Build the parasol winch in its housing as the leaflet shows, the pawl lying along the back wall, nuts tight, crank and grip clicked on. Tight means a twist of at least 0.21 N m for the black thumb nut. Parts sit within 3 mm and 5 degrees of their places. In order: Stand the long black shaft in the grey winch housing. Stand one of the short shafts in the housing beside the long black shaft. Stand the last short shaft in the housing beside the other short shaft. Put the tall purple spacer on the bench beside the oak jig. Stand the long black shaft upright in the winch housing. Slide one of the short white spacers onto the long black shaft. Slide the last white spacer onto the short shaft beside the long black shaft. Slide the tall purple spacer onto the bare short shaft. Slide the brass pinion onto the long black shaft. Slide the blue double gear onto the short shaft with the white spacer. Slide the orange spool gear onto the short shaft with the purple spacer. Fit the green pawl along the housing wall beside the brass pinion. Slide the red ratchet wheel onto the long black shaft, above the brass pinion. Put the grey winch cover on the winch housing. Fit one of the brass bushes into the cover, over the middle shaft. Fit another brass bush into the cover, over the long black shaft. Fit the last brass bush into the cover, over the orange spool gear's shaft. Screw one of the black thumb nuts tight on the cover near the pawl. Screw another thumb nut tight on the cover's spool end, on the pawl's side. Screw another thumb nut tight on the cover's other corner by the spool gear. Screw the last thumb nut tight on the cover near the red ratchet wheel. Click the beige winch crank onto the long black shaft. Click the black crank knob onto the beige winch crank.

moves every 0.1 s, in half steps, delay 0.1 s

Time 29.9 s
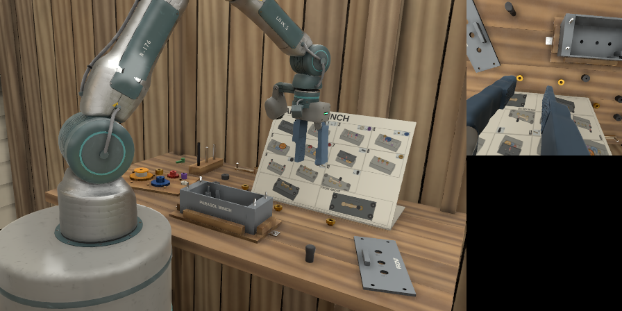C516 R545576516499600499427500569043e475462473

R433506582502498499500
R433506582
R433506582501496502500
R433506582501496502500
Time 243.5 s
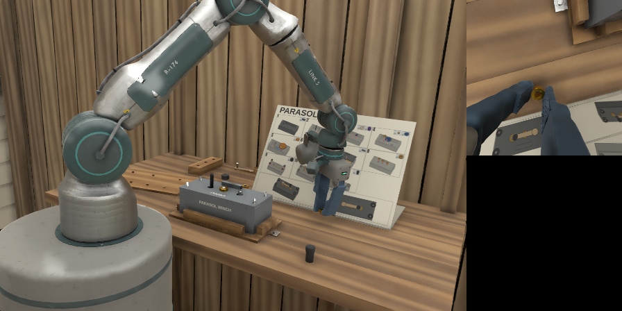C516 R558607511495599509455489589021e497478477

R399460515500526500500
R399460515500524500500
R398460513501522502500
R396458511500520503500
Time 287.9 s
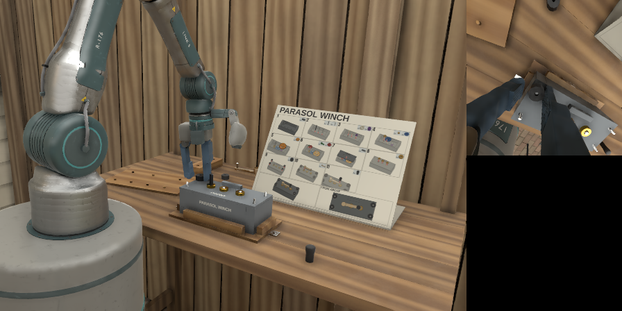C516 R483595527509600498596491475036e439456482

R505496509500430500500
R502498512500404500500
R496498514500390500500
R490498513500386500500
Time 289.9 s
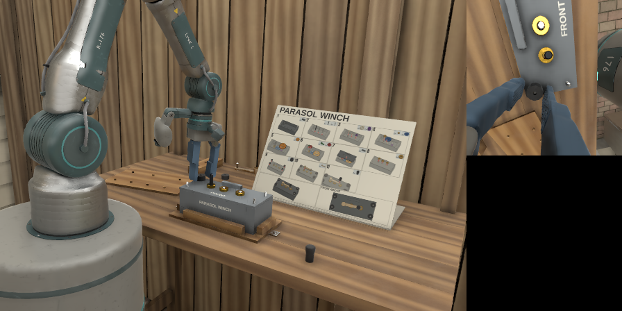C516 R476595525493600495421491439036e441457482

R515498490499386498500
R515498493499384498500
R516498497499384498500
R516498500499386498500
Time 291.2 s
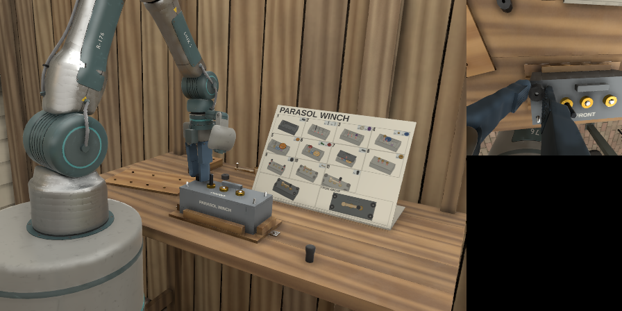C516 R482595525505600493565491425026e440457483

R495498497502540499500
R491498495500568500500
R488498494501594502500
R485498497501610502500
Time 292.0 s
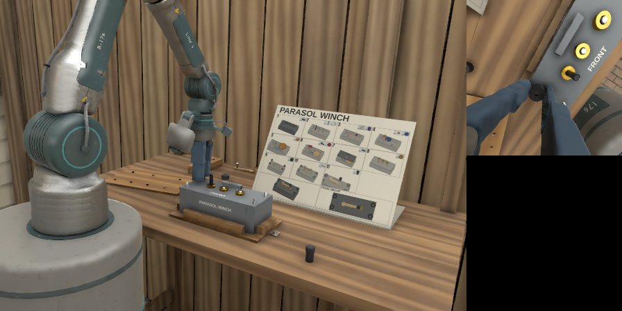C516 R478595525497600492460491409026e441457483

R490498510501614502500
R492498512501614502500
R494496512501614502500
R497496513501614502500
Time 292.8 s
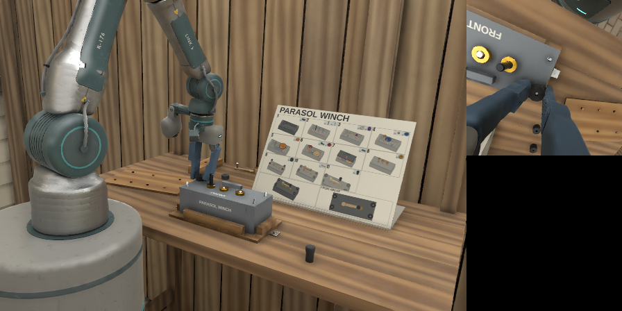C516 R476595530493600504416491554026e441457482

R511498507500614500500
R511496504502616499500
R511496501502614499500
R512496498502614499500
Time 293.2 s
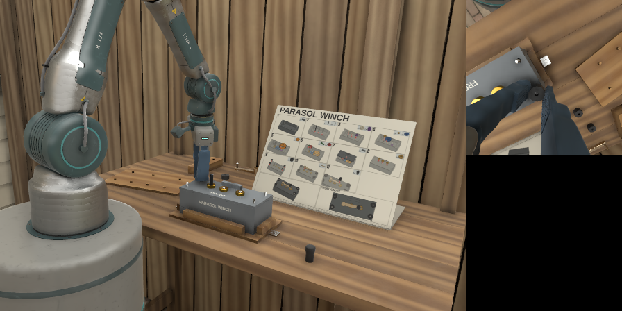C516 R479595531499600508487492599026e440456481

R511496494502614499500
R509496492502614499500
R508496491503614500500
R506496488503616500500
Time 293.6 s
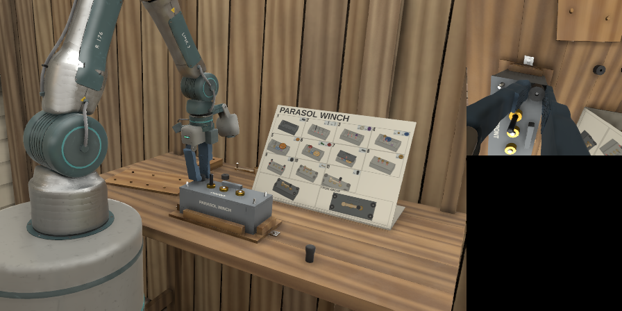C516 R482595530506600506566492575026e440456481

R504496486500616500500
R500496487500602500500
R498496488500582500500
R497496493500554500500
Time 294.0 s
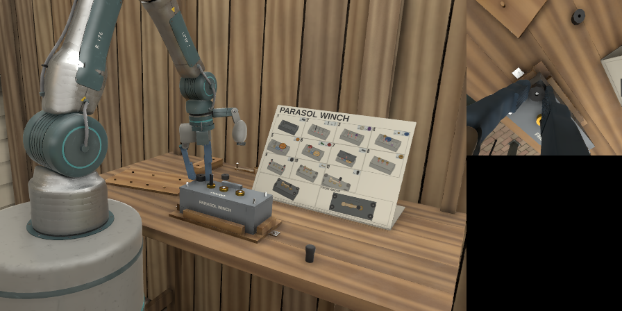C516 R483595528509600501600491501026e439456482

R497496497498524501500
hold
R499496498500500500500
hold
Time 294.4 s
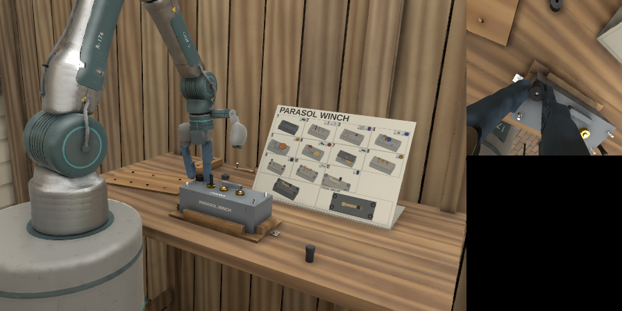C516 R483595527508600498597491477026e440456482

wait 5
R497496500500500500510
hold
hold
hold
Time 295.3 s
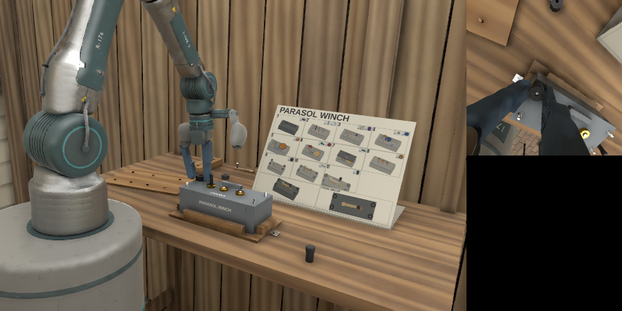C516 R483595527508600498597491477030e440456482

hold
hold
R500496500500486500500
R503496503500460500500
R503496507500432500500
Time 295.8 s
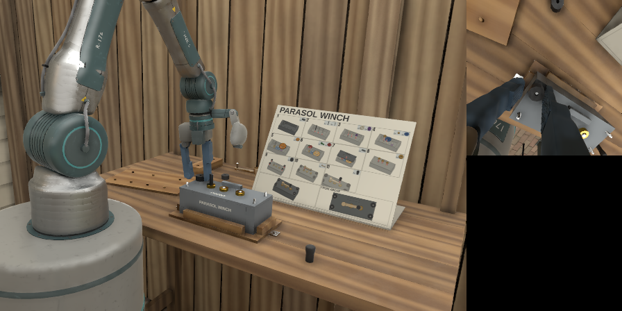C516 R483595527509600498598491481036e440456482

R500498513500406500500
R496498514500390500500
R490498513502384499500
R488498510502384499500
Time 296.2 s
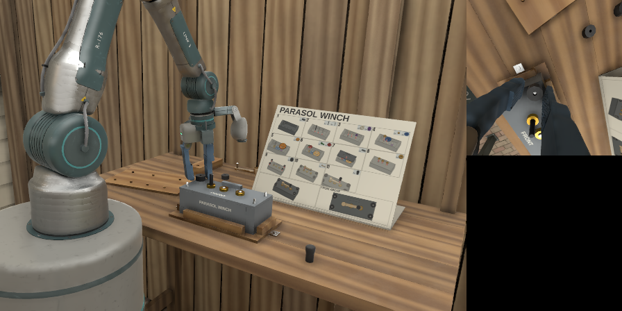C516 R483595530507600503589492544036e440456482

R486498508500386500500
R485498507500386500500
R483498504500384500500
R480498498500384500500
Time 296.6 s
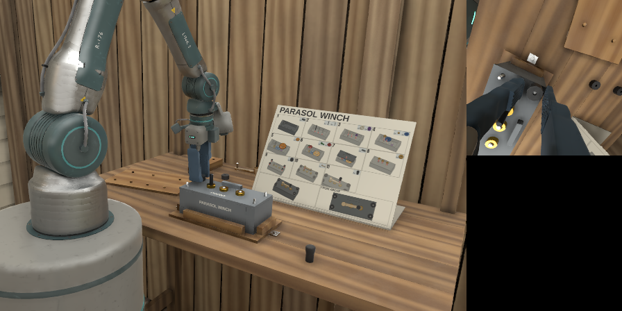C516 R480595532502600508524492597036e440456481

R481498495500386500500
R482498491500386500500
R486498488500384500500
R489498486500386500500
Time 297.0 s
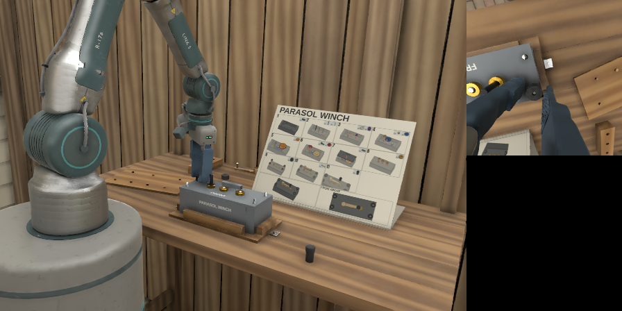C516 R477595531496600507442492581036e440456481

R491498482498386501500
R495498481498386501500
R498498481500386500500
R501498482500386500500
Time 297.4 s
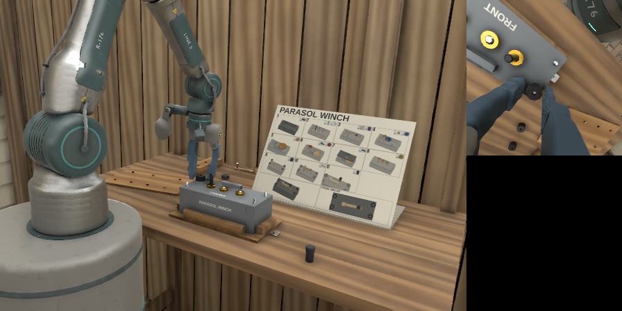C516 R475595528492600501401491509036e441457482

R505498483499384498500
R509498485499384498500
R512498486499386498500
R514498489499386498500
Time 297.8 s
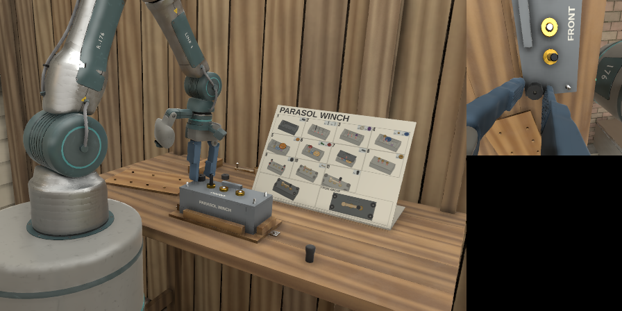C516 R476595525494600494429492430036e441457482

R515498493499386498500
R516498497499386498500
R516498500499386498500
R513498503499398498500
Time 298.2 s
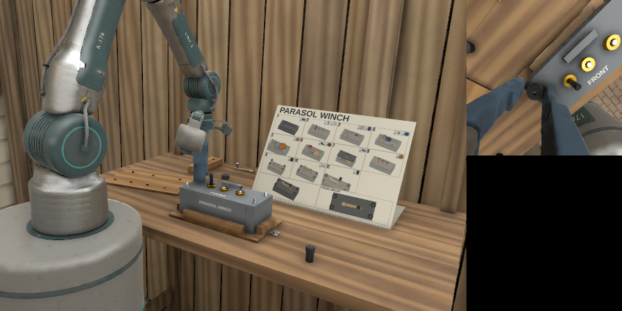C516 R480595523500600491507491401036e441457483

R508498507499418498500
R502498506500446500478
hold
R500498500502496499500
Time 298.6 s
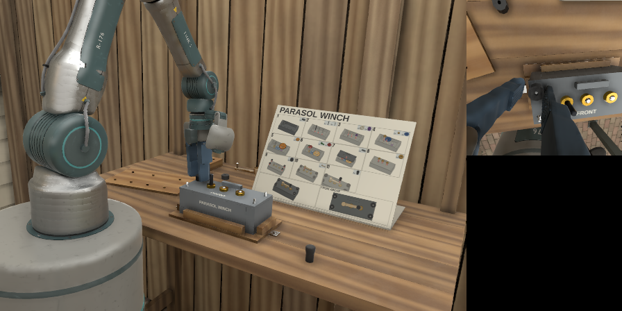C516 R482595525505600493564491424035e440457483

hold
R499496498502514499500
R495496497500538500500
R492498496501566502500
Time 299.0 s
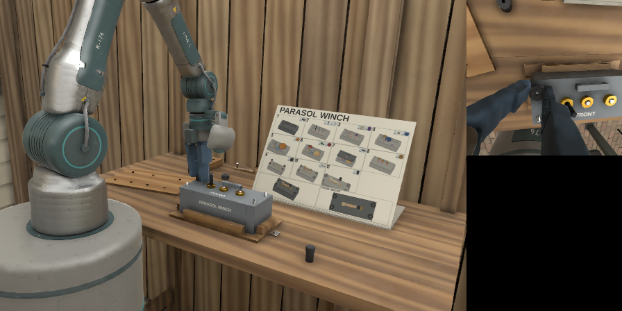C516 R481595525506600493563491423025e440457483

R489498496501590502500
R486498496501602502500
R486498498501608502500
R486498501503608500500
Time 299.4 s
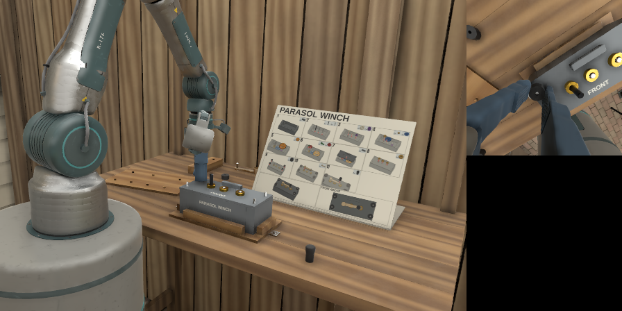C516 R479595524501600491506491401025e441457483

R487498503503608500500
R488498504501608502500
R489496506501608502500
R492496509501606502500
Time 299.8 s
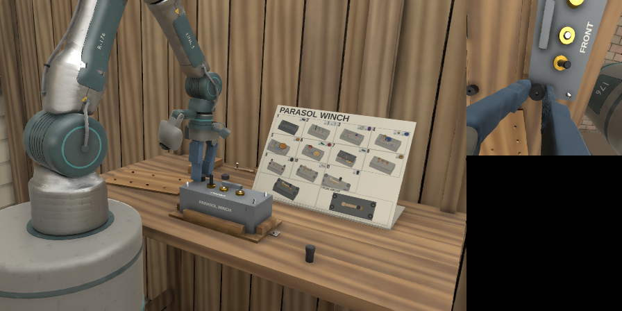C516 R477595525494600493432491428025e441457483

R493498511503606500500
R496496511503608500500
R499496511501608502500
R500496510501596502500
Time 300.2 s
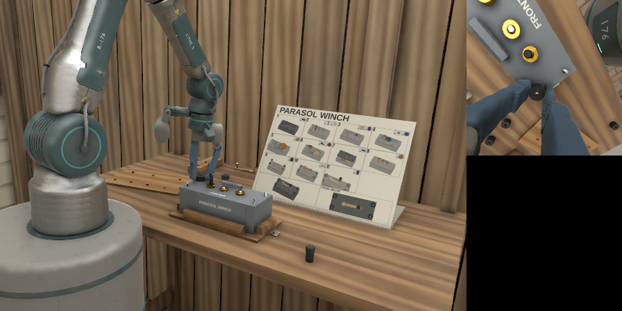C516 R476595528491600500400491499025e441457482

R501496507501578502500
R502496506501564502500
R501496504500558500500
R501496504500552500500
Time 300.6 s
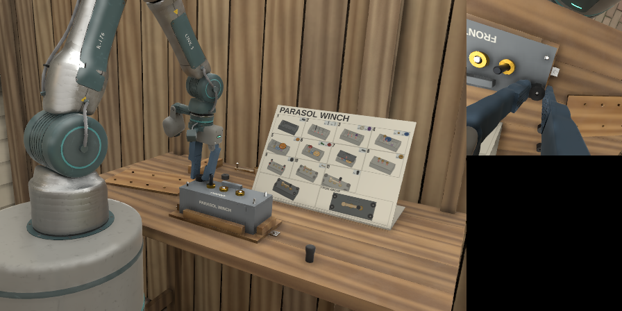C516 R477595530493600505418491557025e441457482

R501496502502546499500
R500496500502532499500
R499498498500516500500
hold
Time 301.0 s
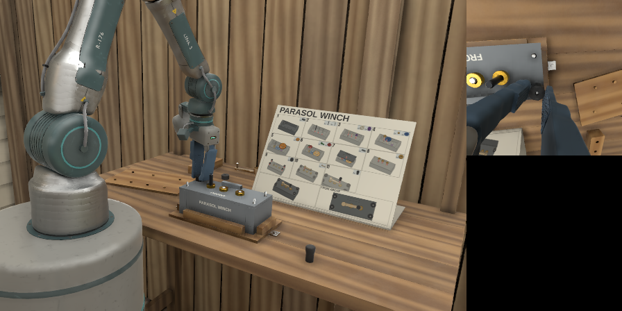C516 R477595531495600507439492579026e441456481

hold
R497496500500502500510
R497496500500502500508
hold
hold
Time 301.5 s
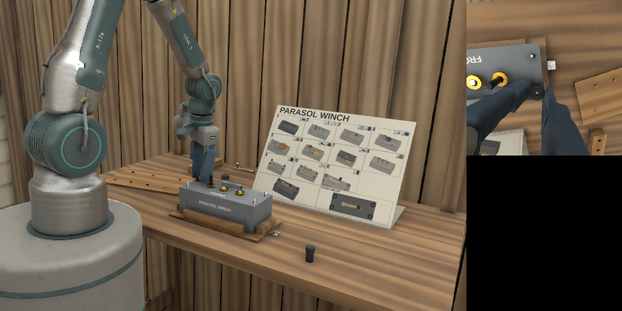C516 R477595531495600507441491580028e441456481

hold
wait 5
R499500498
hold
hold
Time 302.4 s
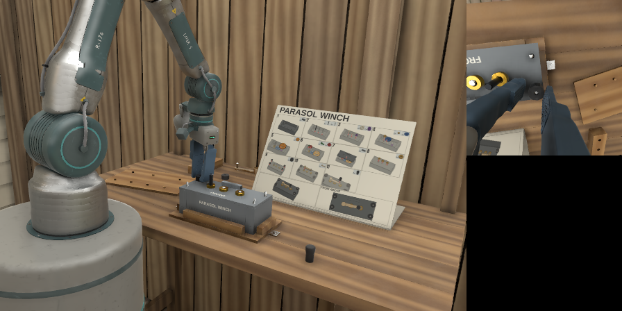C516 R477595531495600507442491581034e441456481

hold
R496498498500488500500
R495498497500478500480
R497498497500484500500
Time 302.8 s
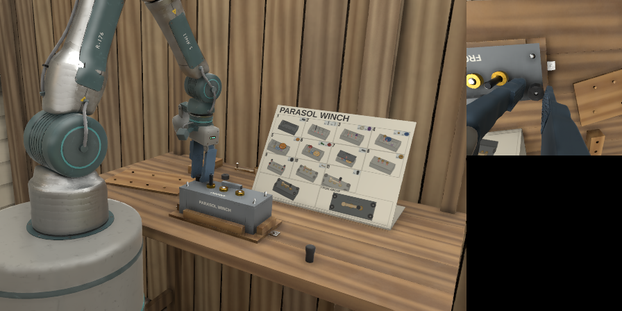C516 R477595531495600507437491577034e441456481

hold
hold
hold
hold
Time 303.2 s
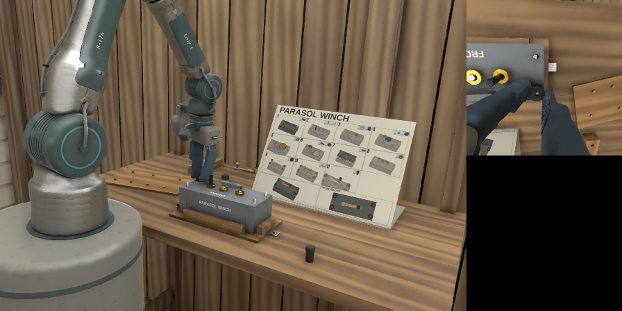C516 R477595530494600507434491574026e441457481

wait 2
R499498498
R500498500500510500500
R500498500500518500500
R500498500500514500500
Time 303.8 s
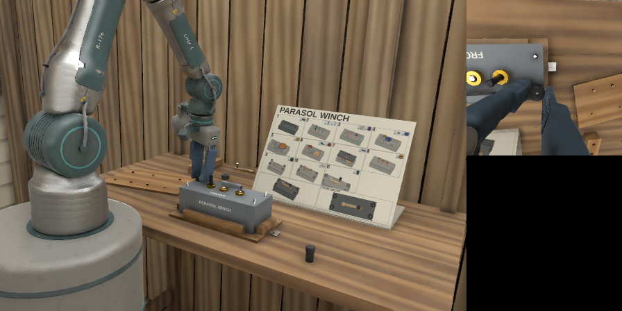C516 R477595530494600507436491577026e441457481

R499498498500508500500
hold
hold
R497498500500504500510
R497498500500504500508
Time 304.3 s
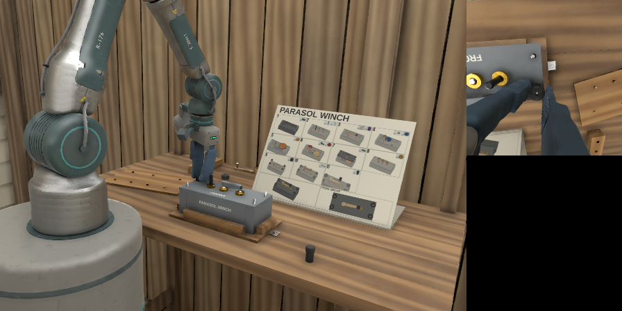C516 R477595531495600507439491579026e441457481

hold
R497498500500502500500
hold
hold
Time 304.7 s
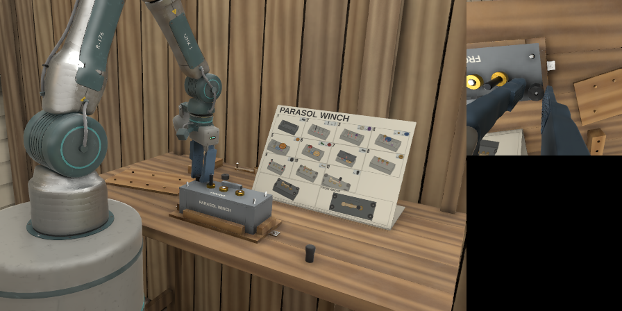C516 R477595531495600507440491580034e441457481

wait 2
R499482498
R500466500500496500500
R501460514499484498500
R504468533499468498503
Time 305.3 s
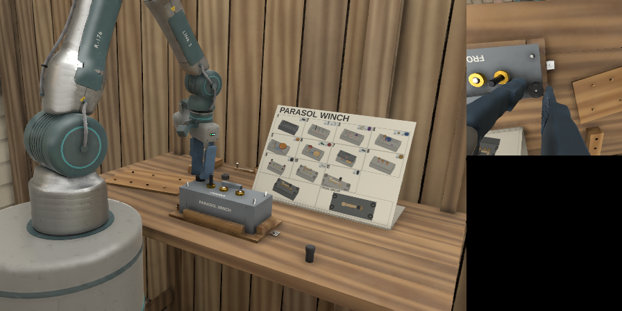C516 R477592531495600507439491579034e439456479

R508494558497446497500
R511522571497430497500
R511538578497422497500
R511540578499422496500
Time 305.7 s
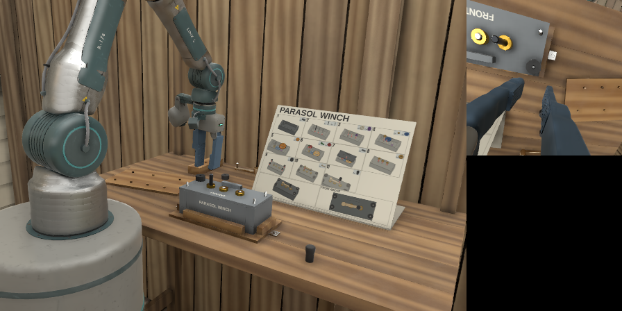C516 R479591542495600503414494552037e442458487

R510540579501422494500
R511538578501424494500
R512536575502428493500
R511532565503436495500
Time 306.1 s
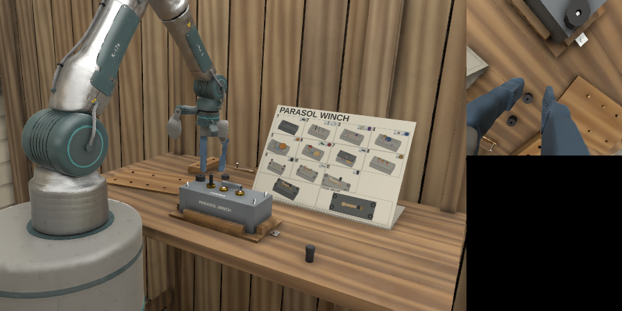C516 R482600560497600499400497495037e448468503

R506522546503454497500
R504512527503472497500
R502504512502488499500
R501498502502496499500
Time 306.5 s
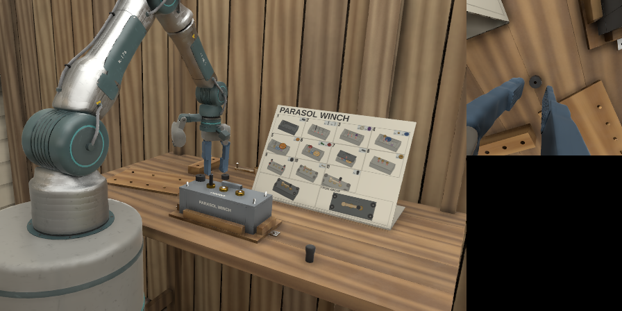C516 R483606571500600499409499460037e450474511

hold
hold
hold
hold
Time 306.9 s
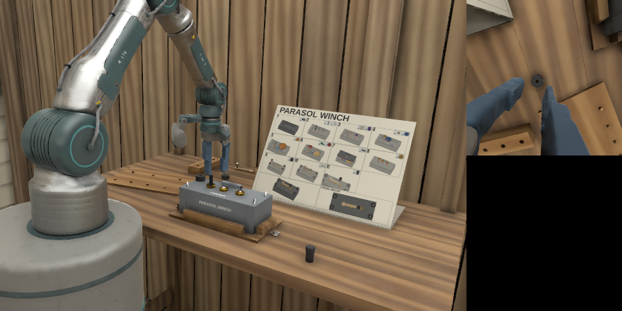C516 R483606571500600500409500458037e450474512

hold
R502500496500490500500
R502502493500480500500
R504506492500470500500
R505508491500464500500
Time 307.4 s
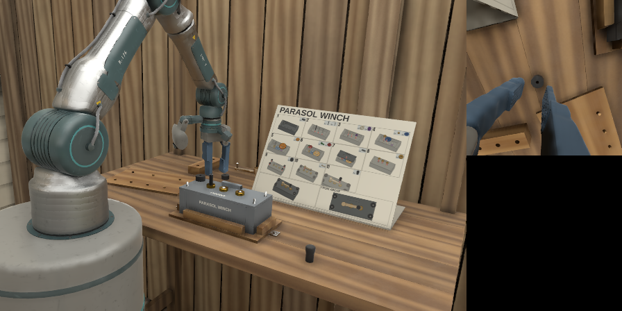C516 R484606571500600500414500449037e450474512

R507508489500462500500
R507508489500464500500
R505508491500464500500
R505510491500464500500
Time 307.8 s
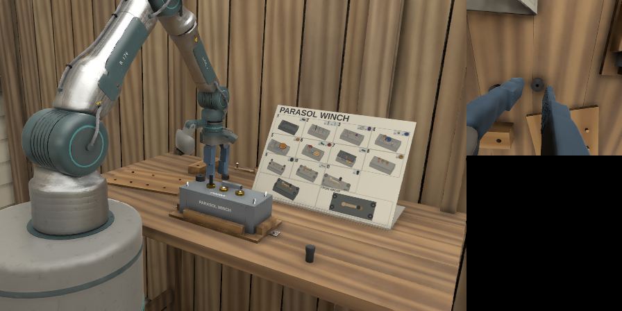C516 R485609569500600500432500427037e451475512

R505518491500468500500
R505526493502474499500
R502528496502484499500
R500524497
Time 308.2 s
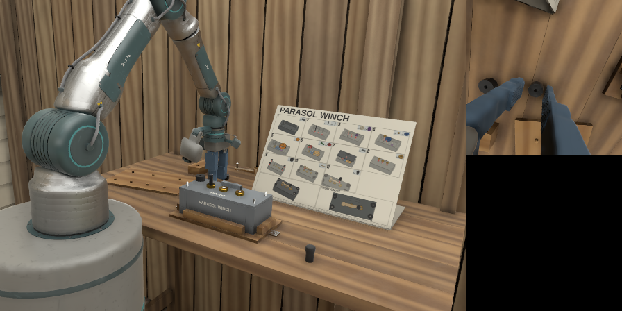C516 R486614568500600500449500414037e453477513

R500512497
R500502497
hold
R499498498500500500483
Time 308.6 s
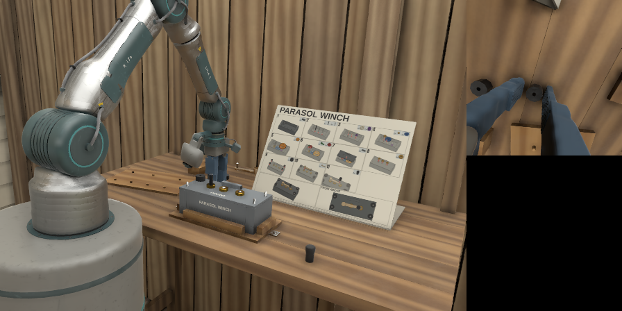C516 R487616567500600500450500413037e454479515

hold
hold
hold
hold
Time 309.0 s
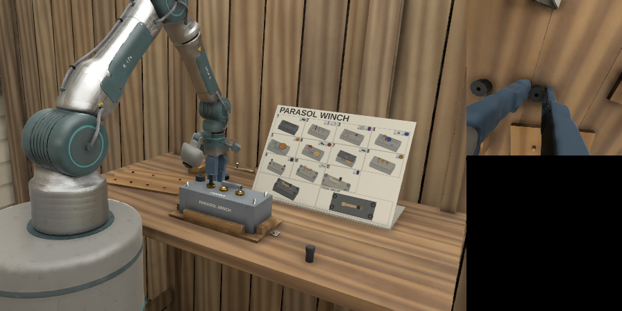C516 R486616568500600500450500413026e454479515

hold
R500482497500500500493
R502464490
R514452466500494500500
R528450439500486500500
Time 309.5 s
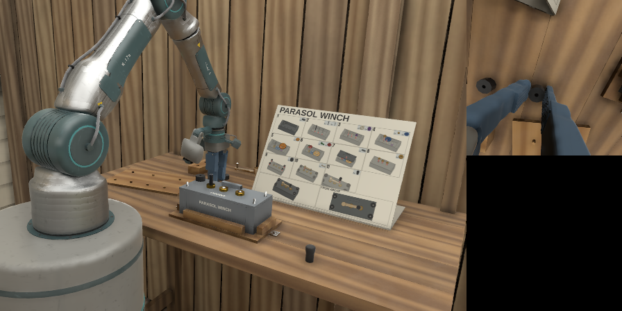C516 R487612566500600500451500413026e453477513

R536450417500482500500
R541452408499482498500
R542456405499480498500
R542456405497478500500
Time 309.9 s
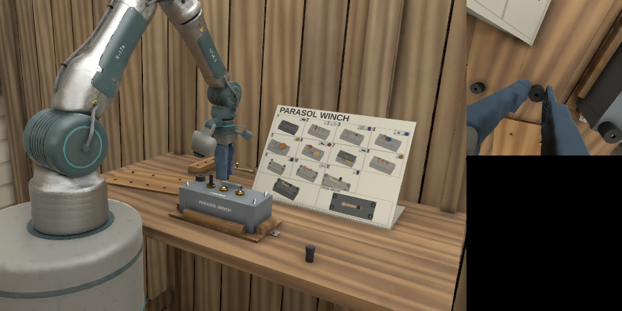C516 R495602549500600501463501407026e453468500

R543456404497476500500
R542458402497474500500
R541460401497472500500
R542460402499470498500
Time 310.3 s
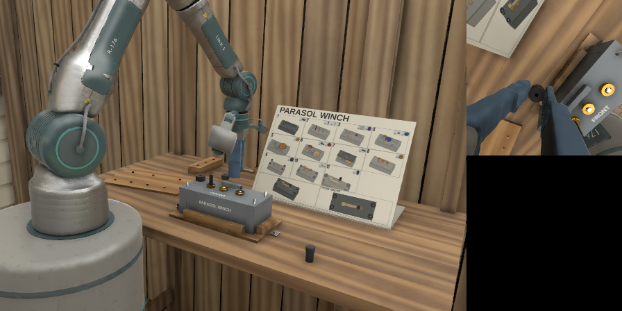C516 R504593528499600501481501402026e453462486

R542462402499470498500
R540468403497470497500
R537488412496476498500
R531506424497486500500
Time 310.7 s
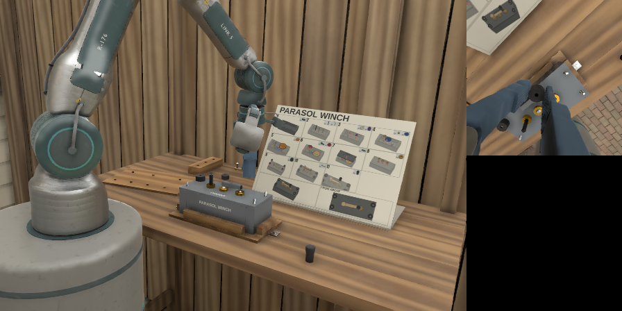C516 R513586508500600501503501400026e451458474

R523514446497494500500
R512514467
R503508487
hold
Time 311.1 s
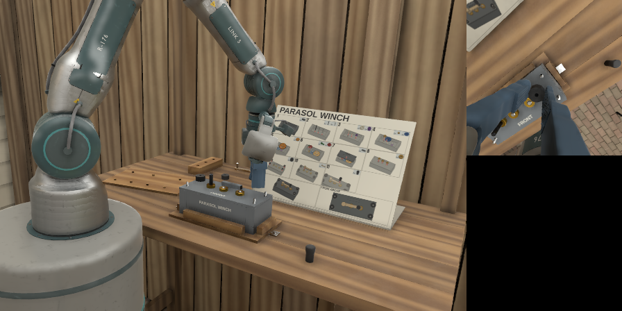C516 R517589498499600500507500400026e454458471

hold
hold
R499498498
hold
hold
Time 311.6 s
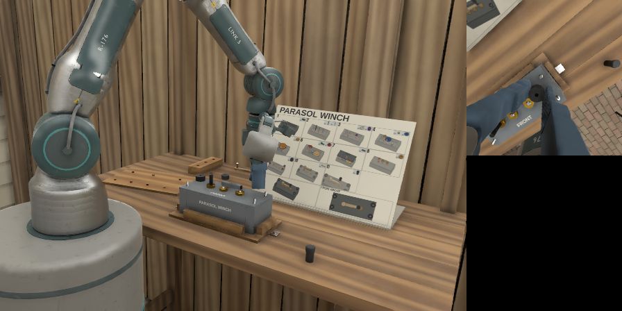C516 R518589498500600500507500400026e454458471

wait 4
R496496501
hold
hold
R498498501
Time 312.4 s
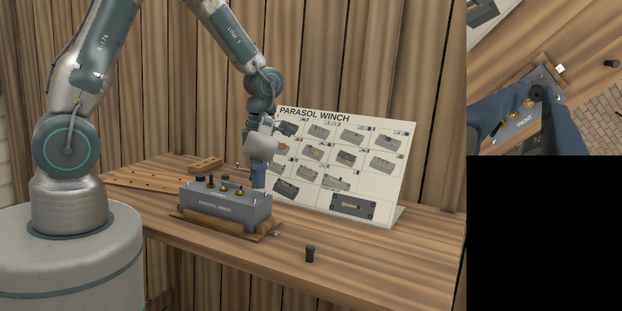C516 R517589498500600500507500400026e454458471

hold
R500498500
R510502500
R518506501
